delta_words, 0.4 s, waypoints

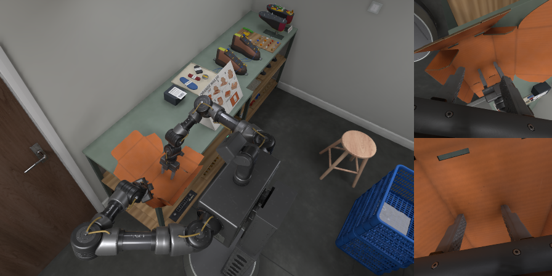R -152 1426 782, -17 95 -26, 84 0 -55, 58. L -224 1267 610, 9 86 50, -44 -42 80, 58. Base. Camera 1443, 5 80 60, 100 -6 0

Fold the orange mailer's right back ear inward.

R down 12 away 1 tipaway 0 close 1 L right 19 down 25 away 41 tipnear 11 ccw 14 tipright 7
